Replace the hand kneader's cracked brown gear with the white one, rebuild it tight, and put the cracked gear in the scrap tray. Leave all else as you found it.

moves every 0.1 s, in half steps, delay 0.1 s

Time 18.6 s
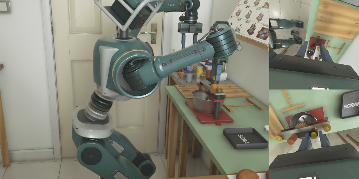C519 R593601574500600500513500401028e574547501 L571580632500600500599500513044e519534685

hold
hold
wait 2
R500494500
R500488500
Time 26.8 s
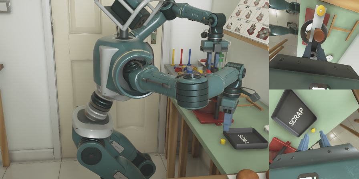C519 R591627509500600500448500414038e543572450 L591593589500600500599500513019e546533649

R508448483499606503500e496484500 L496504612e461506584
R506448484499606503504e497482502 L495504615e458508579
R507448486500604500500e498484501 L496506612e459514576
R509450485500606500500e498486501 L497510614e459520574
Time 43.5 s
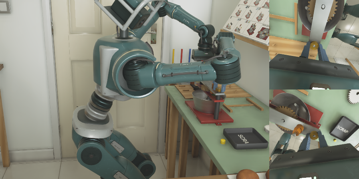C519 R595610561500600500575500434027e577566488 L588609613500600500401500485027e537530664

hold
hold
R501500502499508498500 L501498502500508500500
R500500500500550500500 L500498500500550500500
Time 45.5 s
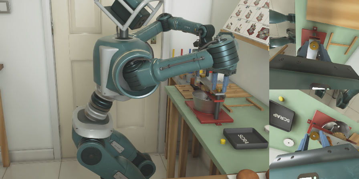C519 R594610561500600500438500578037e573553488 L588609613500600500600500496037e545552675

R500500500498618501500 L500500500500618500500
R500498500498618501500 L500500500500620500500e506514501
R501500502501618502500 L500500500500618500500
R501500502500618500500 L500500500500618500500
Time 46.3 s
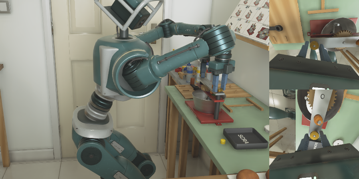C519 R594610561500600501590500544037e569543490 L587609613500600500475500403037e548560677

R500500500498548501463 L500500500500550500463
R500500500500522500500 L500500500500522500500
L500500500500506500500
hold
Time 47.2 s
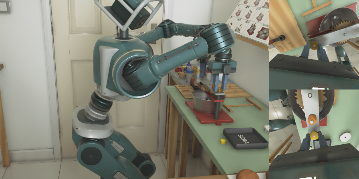C519 R595610561500600500593500537027e568542491 L587609613500600500467500406027e548561677

R499500498502378499500 L500500500500380500500
R499500498501378497500 L500500500500380500500
R499500498501380497500 L500500500501380502500
R499500498502380499500e507520493 L501500502501380502500e495478496
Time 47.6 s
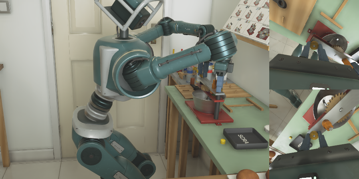C519 R595610561500600500529500596027e571547490 L587609613500600500553500415027e547558676

R498500497502380499500 L501500502500382500500
R498500497502378499500 L499500503500380500500
R498500497502378499500 L499500503501378502500e492476495
R498500497500380500500 L499500503501380502500
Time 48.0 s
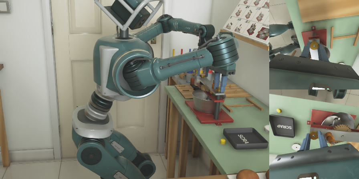C519 R595610561500600500444500583027e573552489 L588609613500600499599500489027e546554676

R500500496500380500500 L498500501501380502500
R500500496500378500500e504516495 L498500501501380502500
R500500496501380497500 L498500501501382502500e491472489
R500500496501380497500 L498500501501382502500
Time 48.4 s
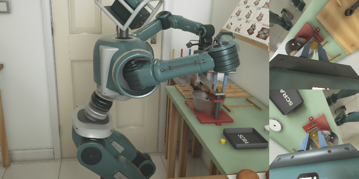C519 R595610561500600500400500507027e574556488 L588609613501600500571500571027e544549674

R500500496499380498500 L498500501501380502500
R500500496499378498500e503514498 L498500501501380502500
R500500496499378498500 L498500501499380503500
R501500494501380497500 L498500501498380501500e489468486
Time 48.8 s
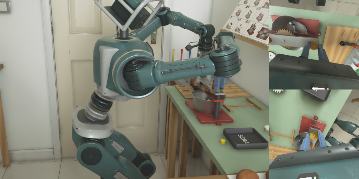C519 R594610561499600500432500427027e575560488 L588609613500600500489500599027e542543672

R501500494501380497500 L498500501500380500500
R501500494501378497500 L497500499500380500500
R501500494501380497500e502512499 L497500499501382502500
R501500494501380497500 L499500498501382502500
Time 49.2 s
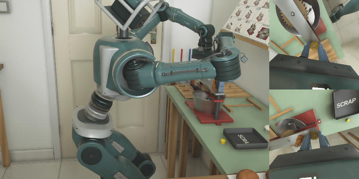C519 R594610561499600500515500401027e576563488 L588609613500600500415500553027e540537669

R500500496501386497500 L499500498500388500500e485466474
R500500496499416498500 L499500498500416500500
R500500496500452500510 L500500500500452500510
R500500496500476500500 L500500500500480500500
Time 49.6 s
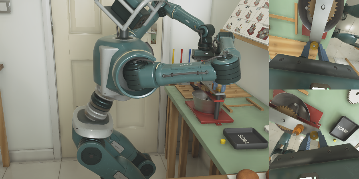C519 R594609561500600500575500434027e577566488 L588609613500600500401500485027e537530664

L500500500500494500500
R501500502
R501500502500508500500 L500500500500508500500
R501500502500550500500 L499500498500550500500
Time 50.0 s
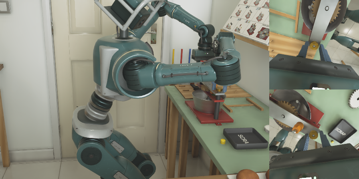C519 R594610561500600500579500439037e577566488 L587609613500600500402500480037e537530663

R500498500500594500500e497484502 L500498500500594500500
R500498500498616501500 L501500502500616500500
R500500500498618501500 L500500500500618500500
R500502500501620502500e496482500 L500500500500620500500
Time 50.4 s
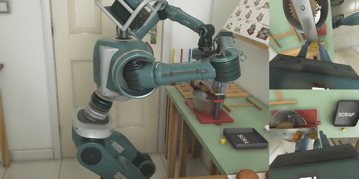C519 R595609561500600500522500402037e576564488 L587608613500600500412500547037e539535667

R500500500501618502500 L500500500500618500500
R500498500500620500500 L500500500500620500500e510524512
R500500500500620500500 L500502500500620500500
R500500500500620500500 L500500500500620500500
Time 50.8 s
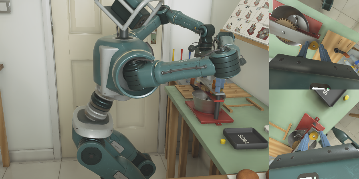C519 R595609561500600500438500422037e575560488 L587608613500600500482500598037e541541671

R500500500501620502500 L500502500500620500500
R500500500501620502500e494480502 L500500500500620500500e508522509
R500500500499620503500 L500500500500618500500
R498498501498618501500 L500500500500618500500
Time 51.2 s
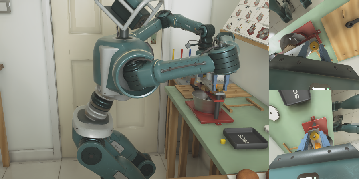C519 R595609561500600500400500500037e574557488 L587608613500600500566500575037e544547674

R500500500498618501500 L500502500500618500500
R500500500500618500500e491478501 L500500500500620500500e505518504
R500500500500618500500 L500500500500618500500
R500500500500620500500 L500500500498618501500
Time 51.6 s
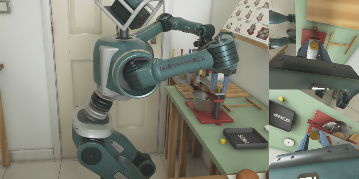C519 R595609561500600500437500578037e573553488 L587608613500600500600500496037e545552675

R500500500501620502500e491478504 L500500500500620500500
R500500500501618502500 L500500500500618500500e504514502
R498498501500620500500 L500500500500620500500
R498500501498620501500 L500500500500620500500
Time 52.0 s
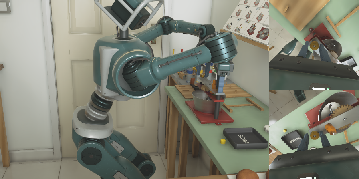C519 R595609561500600501522499598037e571548489 L587608613500600500559500419037e546556676

R500500500499618503500 L500502500500618500500
R503500501501618502500e489474509 L500500500500618500500e506512501
R500500500500612500500 L500500500500612500500
R498500501498582501500 L500500500500584500500
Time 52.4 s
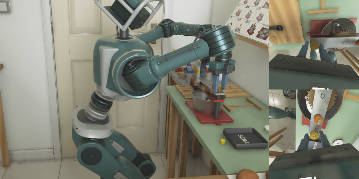C519 R595609561500600500590500544037e569543490 L588608613500600500475500403037e548560677

R500500500499548503463 L500502500500548500463
R502500499500522500500 L500500500500522500500
R500500500
R498500501500500500500
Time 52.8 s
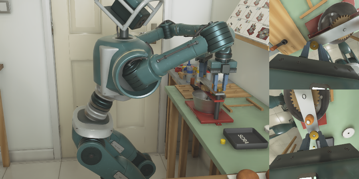C519 R595609561500600500599500513028e568541491 L587608613500600500445500417027e548562677

L500500500
hold
hold
R498500501500450500500 L500500500500450500500
R498500501500400500500 L500500500500400500500e496482498
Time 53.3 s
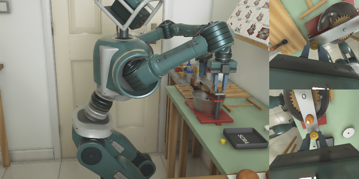C519 R595609561500600500599500517027e568541492 L587608613500600500448500414027e548562677

R497500499502380499500 L500500500500382500500
R497500499502378499500 L500500500500380500500
R497500499502378499500e507522493 L500500500501378502500e495480496
R497500499502378499500 L501500502500380500500
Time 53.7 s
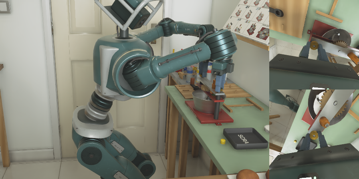C519 R595609561500600500550500587027e570546490 L587608613500600500533500406027e547559676

R497500499501378497500 L501500502500382500500
R496500498502378499500 L501500502501380502500
R498500497500380500500e505520492 L499500503500380500500e492476495
R498500497500380500500 L499500503500382500500
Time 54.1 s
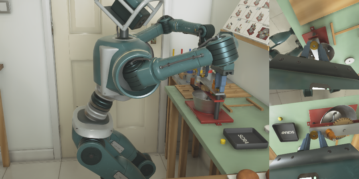C519 R595609561500600500463500593027e572551489 L588608613500600500595500468027e546555676

R498500497500380500500 L499500503501382502500
R497500495500380500500 L498500501501380502500
R498500494502380499500e503516493 L498500501501380502500e493474493
R498500494502378499500 L498500501501380502500
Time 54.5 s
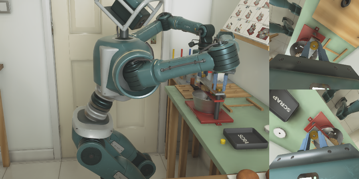C519 R595609561500600500405500530027e574555489 L588608613500600500585500553027e545550675

R498500494499378498500 L498500501501380502500
R498500494499380498500 L498500501501380502500e489472490
R501500494499380498500 L498500501500380500500
R501500494499380498500e503512498 L498500501500382500500
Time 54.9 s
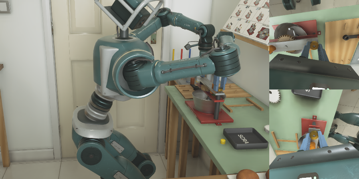C519 R594609561499600501417500444027e575559488 L588608613500600500511500599027e543544673

R501500494501380497500 L498500501498382501500
R501500494501380497500 L497500499498380501500
R501500494501380497500 L497500499500382500500e486470483
R501500494501378497500e501510497 L499500498500382500500
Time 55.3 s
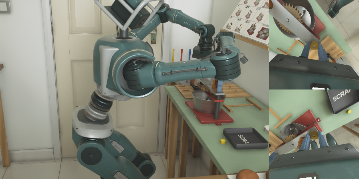C519 R594609561499600500491500400027e576562488 L588608613500600500429500571027e541539670

R502500496501378497500 L499498498500380500500
R502500496501386497500 L499498498500388500500
R502500496501416497500 L499498498498418501500
R502500496502450499500 L499498498500452500500
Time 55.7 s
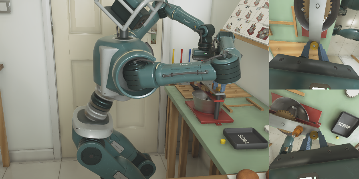C519 R594609561500600500570500428027e577565488 L588608613500600500400500494027e538532665

R501500497500478500500 L499498498500478500500
hold
hold
R501500497500498500510 L499498498500500500510
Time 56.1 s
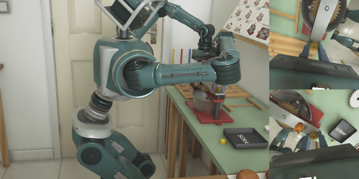C519 R594609561500600500579500439027e577566488 L588608613500600500402500479027e537531664

hold
L500500500
hold
R500500500500508500500 L501500502500508500500
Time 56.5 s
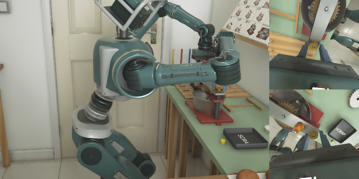C519 R594609561500600500580500440037e577566488 L587608613500600500402500479037e537530664

R500500500500546500500e497488499 L500500500500548500500
R500500500500588500500 L500500500500588500500
R500500500500608500500 L500500500500606500500
R500500500500610500500 L500500500500610500500e511526517
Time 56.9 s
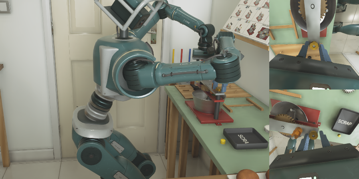C519 R594609561500600500546500411037e576565488 L587608613500600500403500523037e538533666

R500498500500612500500 L500500500500612500500
R500500500501612502500e496484500 L500500500500612500500
R501500502501610502500 L501502502500610500500
R500500500499612503500 L500502500500610500500
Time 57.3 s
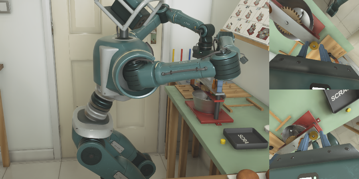C519 R595609561500600500465500406037e576562488 L587608613500600500452500588037e541539670

R498500501498612501500 L500500500500612500500e509522511
R500500500500610500500 L500500500500612500500
R500500500500610500500e494480502 L500500500500610500500
R500500500501610502500 L500500500500610500500
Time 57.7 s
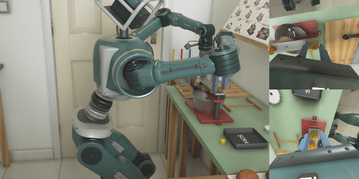C519 R594609561500600500411500454037e575559488 L588608613500600500524500597037e543545673

R500498500500610500500 L500500500500610500500
R500500500500612500500 L500500500500612500500e506518506
R500500500501610502500 L500500500500610500500
R500500500501610502500e492480503 L500500500500610500500
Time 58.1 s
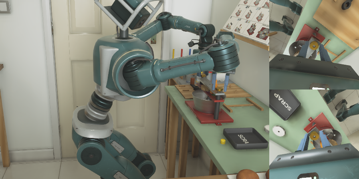C519 R595609561500600500410500544037e574555488 L588608613500600500592500539037e545550675

R500500500498612501500 L500502500500612500500
R500498500498610501500 L500502500500610500500e505516504
R500500500501612502500 L500500500500612500500
R500500500500610500500 L500500500500610500500
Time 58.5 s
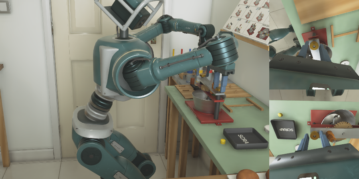C519 R595609561500600500473500596037e572551489 L588608613500600500591500458037e546554676

R500500500498610501500e492476505 L500500500500610500500
R499500503499606503500 L500500500500606500500
R500500500500578500500 L498500501501578502500
R500500500500546500463 L500500500500546500463
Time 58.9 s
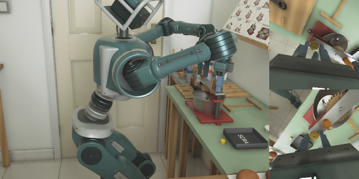C519 R595609561500600500548500587037e571547489 L587608613500600500534500406037e547558676

R500500500500522500500 L500500500500522500500
R500500500 L500500500
hold
R499500498500492500500 L500500500500492500500
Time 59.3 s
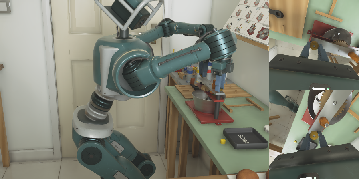C519 R595609561500600500561500579027e570546490 L588608613500600500520500402027e548559676

R499500498500452500500 L500500500500452500500e496486498
R499500498500408500500 L500500500500412500500
R499500498499390498500 L500500500500394500500
R499500498499386498500e507518496 L498500501500390500500
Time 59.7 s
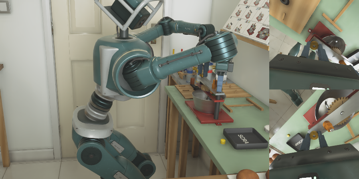C519 R595609561500600500520500598027e571548489 L588608613500600500560500420027e547557676

R498500497500386500500 L498500501500388500500e492478498
R498500497502386499500 L498500501501390502500
R498500497501384497500 L498500501500390500500
R500500496501386497500e504516495 L498500501500388500500
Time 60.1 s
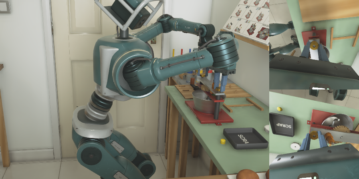C519 R595609561500600500440500580027e573552489 L588608613500600500600500491027e546553675

R500500496500388500500 L498500501501390502500e491476494
R500500496499384498500 L498500501500388500500
R500500496499386498500 L498500501500390500500
R500500496499384498500e505516497 L498500501501388502500
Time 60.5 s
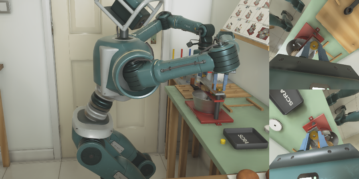C519 R595609561500600500400500508027e574556488 L588608613500600500574500567027e544549674

R500500496499384498500 L498500501501388502500
R500500496501388497500 L498500501500390500500e490474492
R500500496501386497500 L498500501500390500500
R500500496501384497500e502514496 L498500501500388500500
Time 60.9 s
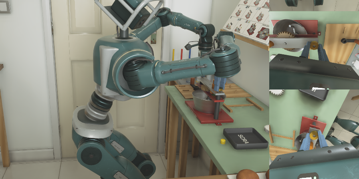C519 R595609561500600500428500430027e575560488 L588608613500600500499500600027e543544673

R500500496499386498500 L498500501500390500500
R500500496501386497500 L500500500498390501500e488470484
R500500496501386497500 L500500500498390501500
R501500497499390498500e502508499 L499500498500394500500
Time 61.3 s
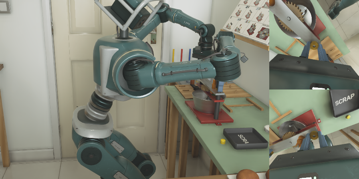C519 R594609561500600500494500400027e576563488 L588608613500600500433500575027e540538670

R500500496498418501500 L499500498500422500500
R500500496500452500500 L500500500500454500500
R501496497500478500500 L500494500500478500500
R501490497 L499490498
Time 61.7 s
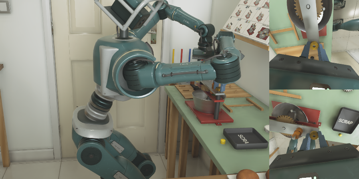C519 R594609561500600501554501416027e576565488 L588608613500600500403500522027e539534667

R500490496 L500490500
L500496500
hold
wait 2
R501488497 L500488500
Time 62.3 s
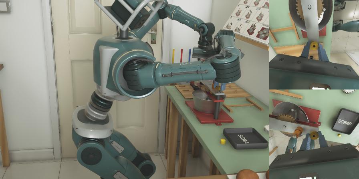C519 R595608561500600501555501416027e576564488 L587607613500600500402500521027e538533667

R498476494 L501476502501502502500
R495474482497504499500 L504476514500512500500
R491482468499508498500 L509484532500524500500
R484494446500514500500 L514494560500542500500
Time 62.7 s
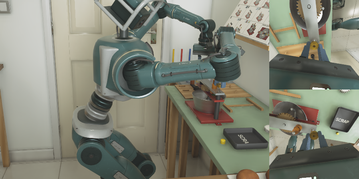C519 R594604558500600500553500415027e576563487 L588603615500600500404500528027e537533668

R478504424500520500500 L520504580500558500500
R474516412500526500500 L524512594500568500500
R474526415498526501500e447516425 L524518596500572500500
R481548434499526503500 L520538580502574499500
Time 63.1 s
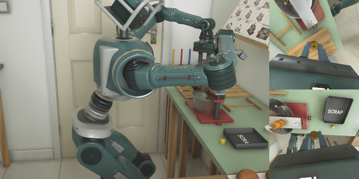C519 R589605542501600500539500408027e568565473 L593604633500600499425500566027e534540678

R489572460499524503500 L514562555502572499500
R495594482498520501500 L507586526502568499500e509540518
R500602496500518500500 L503600508500564500500e516542511
R500602500500518500500 L500604500500560500500e519546507
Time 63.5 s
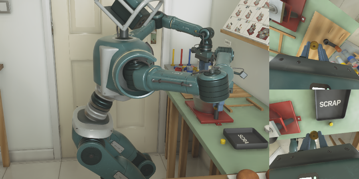C519 R587622534500600500523500403027e561572464 L595619643500600500469500595027e534549685

R500596500500516500500 L500600500500552500500e519544504
R500576500502510499500 L500578500499534498500
R500554500 L499554498499514498500
R500534500 L497534499
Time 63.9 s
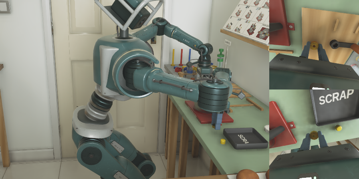C519 R587641534500600500513500401027e562579463 L595638643500600500500500600027e538559686

R500520500 L500520500
R500514500 L500514500
R500512500 L500512500
R500510500 L500510500
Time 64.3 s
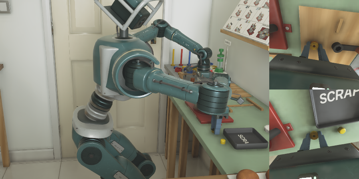C519 R587645534500600501513501401027e562581463 L595642643500600500501500600027e539561686

R500510500498500501500
hold
hold
R500506500 L500504500
R500502500500500500511 L500502500501500502511
